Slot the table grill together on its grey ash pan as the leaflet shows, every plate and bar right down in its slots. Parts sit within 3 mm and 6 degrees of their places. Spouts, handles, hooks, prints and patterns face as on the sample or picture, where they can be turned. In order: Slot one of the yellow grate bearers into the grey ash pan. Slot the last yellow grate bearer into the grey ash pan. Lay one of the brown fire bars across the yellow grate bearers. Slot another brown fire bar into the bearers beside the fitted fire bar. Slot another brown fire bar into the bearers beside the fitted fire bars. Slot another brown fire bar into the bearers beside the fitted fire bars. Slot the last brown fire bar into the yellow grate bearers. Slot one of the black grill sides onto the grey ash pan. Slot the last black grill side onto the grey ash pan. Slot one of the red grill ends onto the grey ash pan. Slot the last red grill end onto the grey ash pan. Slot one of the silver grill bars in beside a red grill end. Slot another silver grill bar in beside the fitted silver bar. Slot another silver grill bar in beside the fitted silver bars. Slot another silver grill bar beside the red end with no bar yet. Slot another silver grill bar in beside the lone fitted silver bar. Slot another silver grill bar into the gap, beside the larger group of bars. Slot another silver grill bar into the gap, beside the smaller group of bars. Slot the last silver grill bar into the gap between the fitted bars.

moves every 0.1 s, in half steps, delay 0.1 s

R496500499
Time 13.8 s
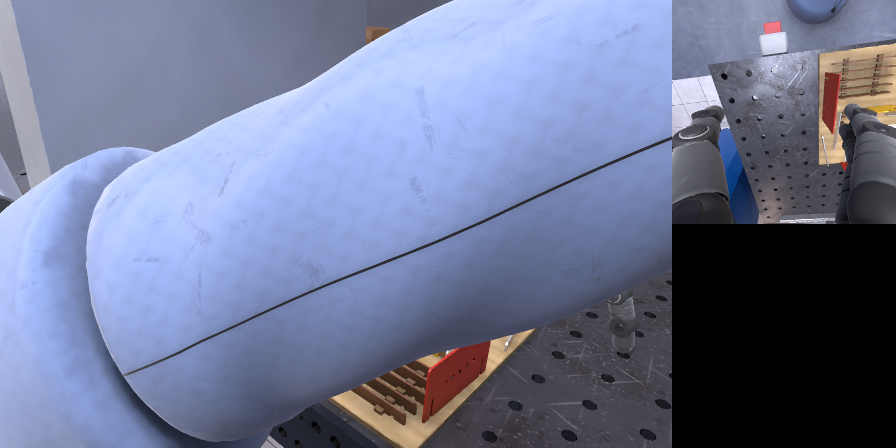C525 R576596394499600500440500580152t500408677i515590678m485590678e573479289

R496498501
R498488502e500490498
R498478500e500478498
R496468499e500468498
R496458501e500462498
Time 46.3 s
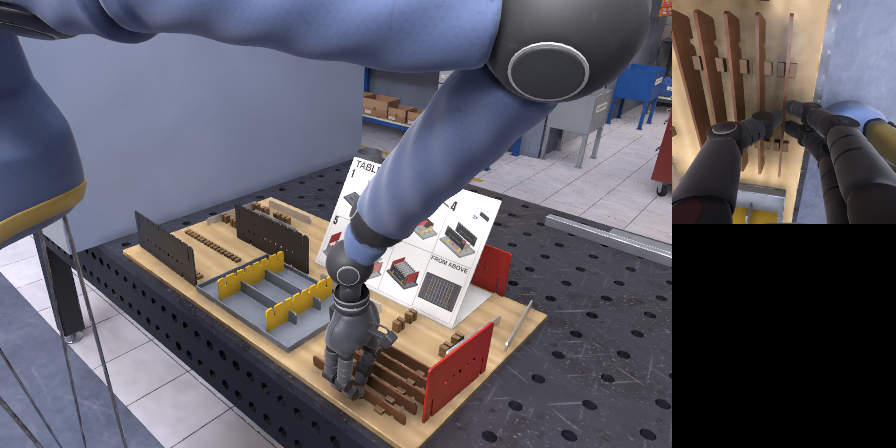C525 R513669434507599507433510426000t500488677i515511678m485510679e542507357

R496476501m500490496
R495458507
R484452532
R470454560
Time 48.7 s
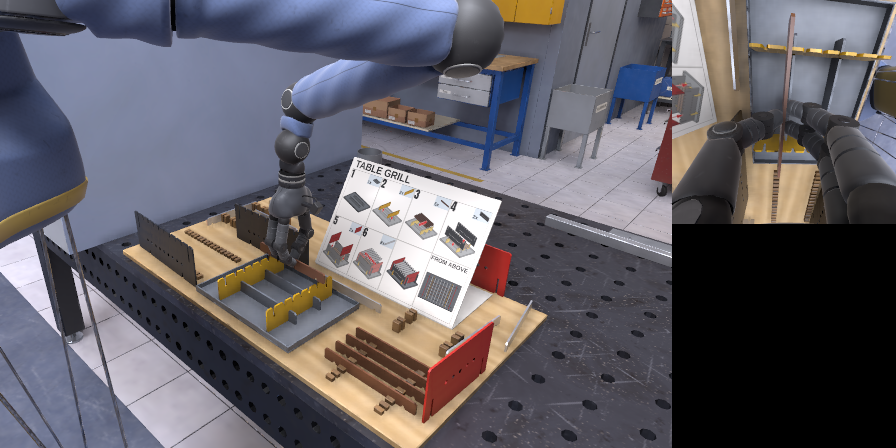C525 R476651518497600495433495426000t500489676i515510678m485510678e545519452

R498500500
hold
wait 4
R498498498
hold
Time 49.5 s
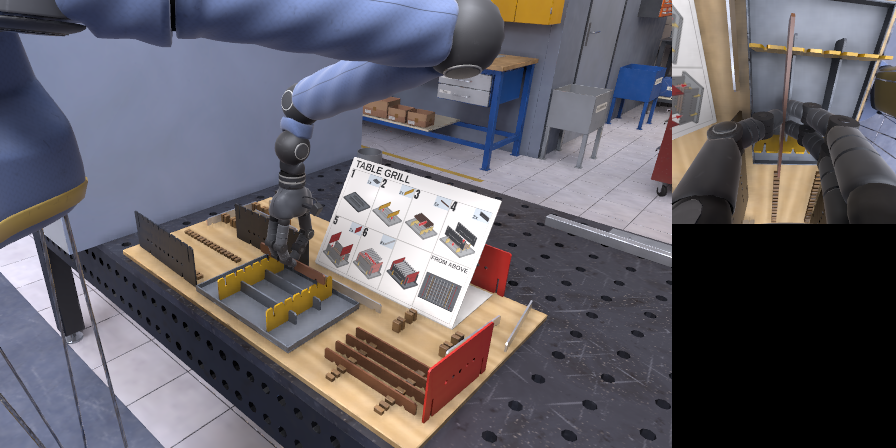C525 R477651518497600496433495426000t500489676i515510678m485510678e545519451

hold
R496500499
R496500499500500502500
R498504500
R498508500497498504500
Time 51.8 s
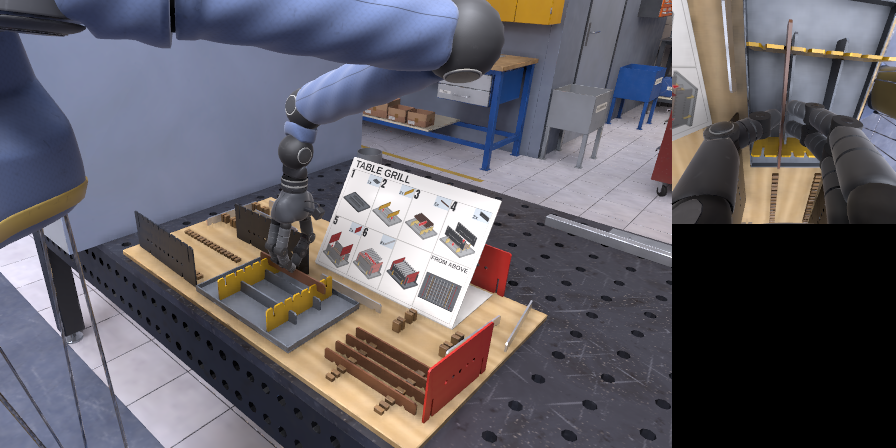C525 R477653517495600494434493426007t500484677i515514678m485514679e545520450

R537488425500500498500
R545506412503500496500
R546514406505500495500
R546514408505500495500e516488381
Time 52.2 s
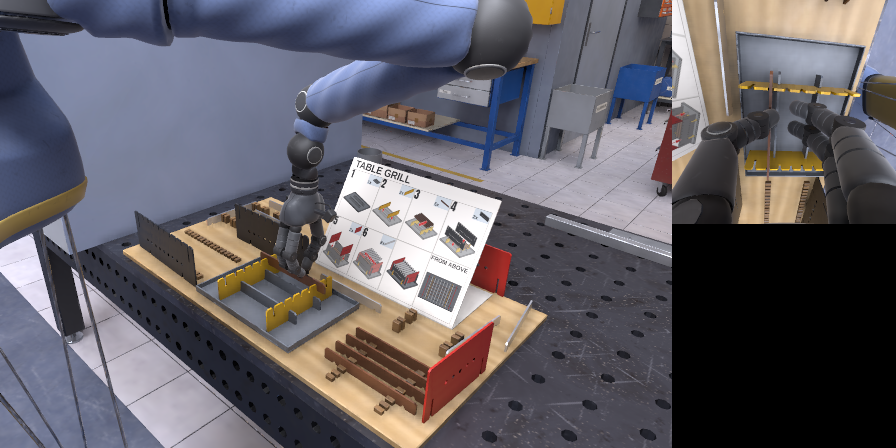C525 R485649502496600496434494425011t500482677i515517678m485516679e550517432

R546514408505500495500e510484380
R546514406507502493500e503484373
R546514406507502493500
R548512407505500495500
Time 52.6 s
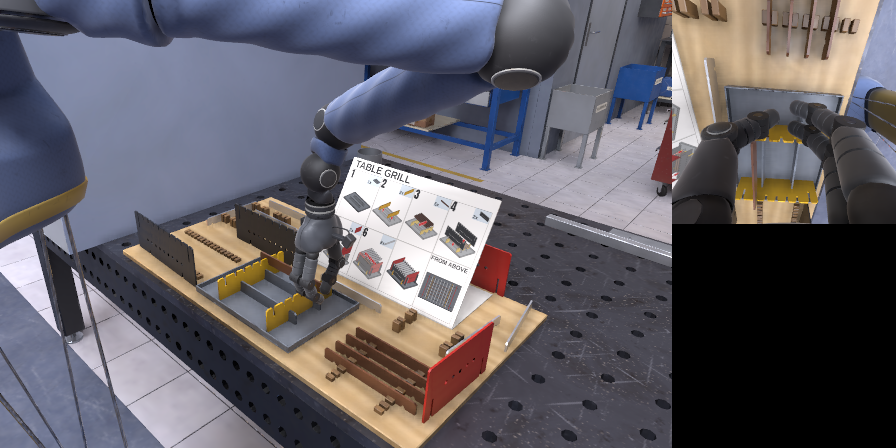C525 R496653482501600500433501426011t500482677i515517678m485516679e551514406

R548514407505500495500
R546514408507500495500
R546512408507500495500
R546512408505500495500
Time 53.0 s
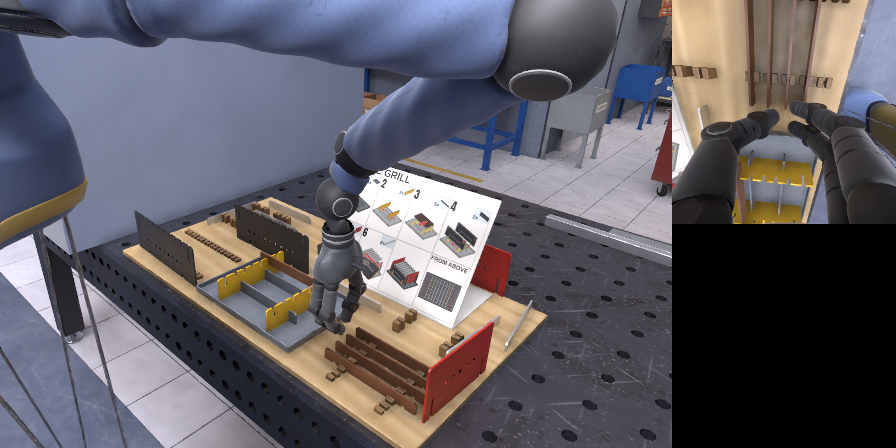C525 R507655461504600505433507426011t500482677i515517678m485516679e548511378

R542512418
R536512431502502498500
R524518453
R511522473
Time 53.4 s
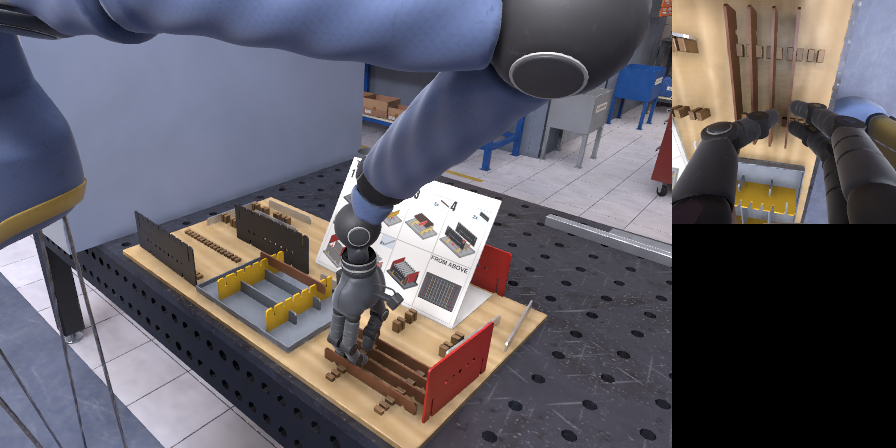C525 R517658443507599507433510426011t500482677i515517678m485516679e541505356

R503518492
R500512500
R496506499
R496502497
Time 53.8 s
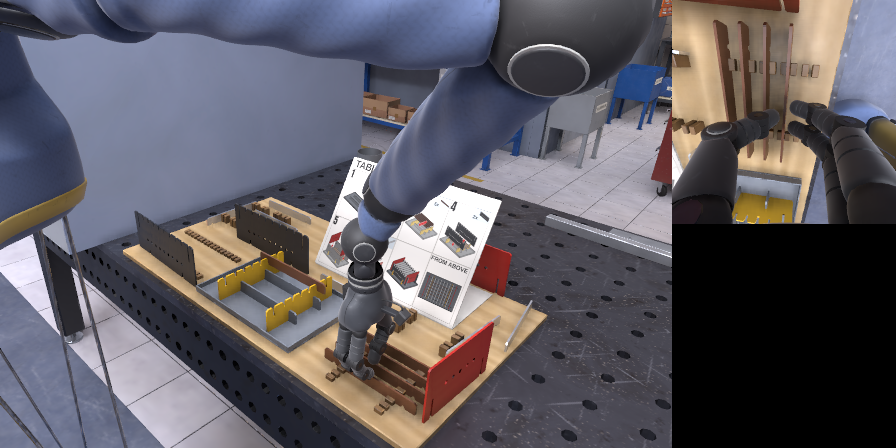C525 R518662440507599507433510427011t500482677i515517678m485516679e541505355

hold
hold
hold
hold
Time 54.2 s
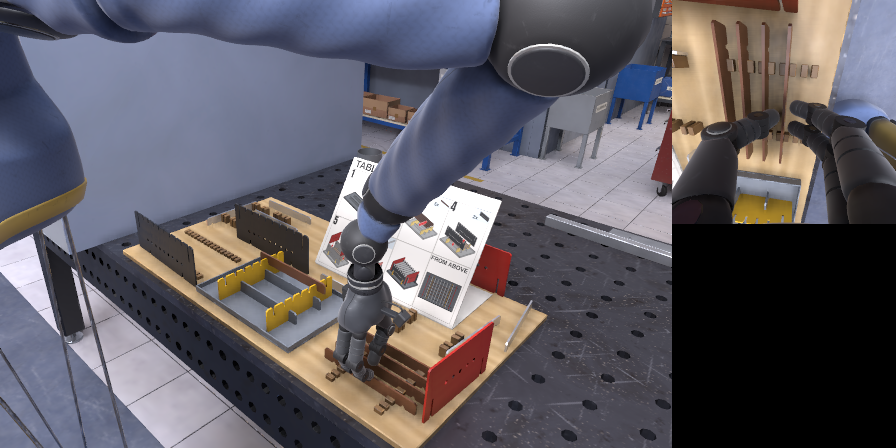C525 R518662439507599508433510427011t500482677i515517678m485516679e541505355

hold
R498502502
hold
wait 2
R496510499
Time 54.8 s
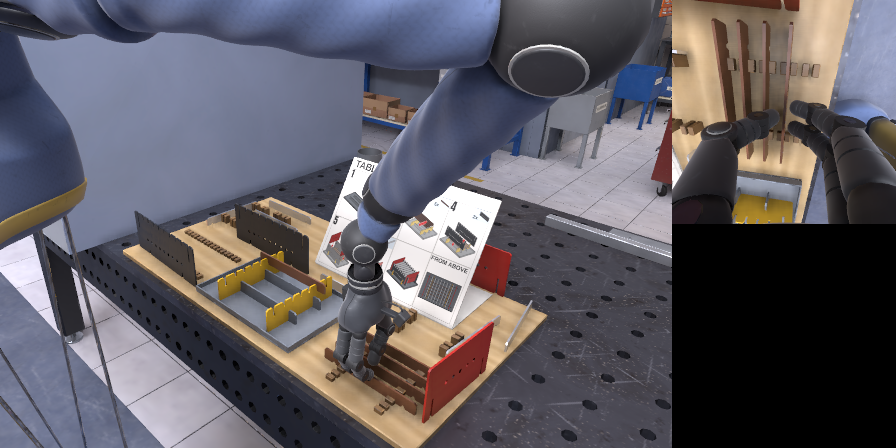C525 R518662440507599507433510427011t500482677i515517678m485516679e541505355

R496522499498500500500
R498526500
R500522500
R498514498
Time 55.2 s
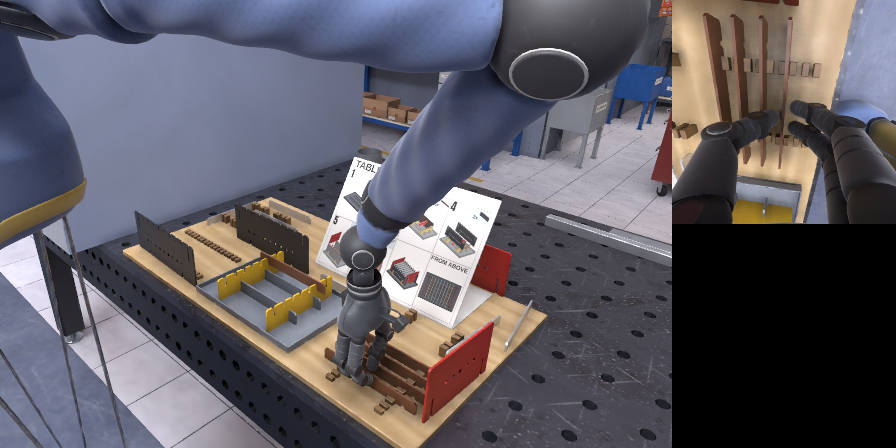C525 R518666440507600507433510427011t500482677i515517678m485516679e542507359

R496508497
hold
hold
hold
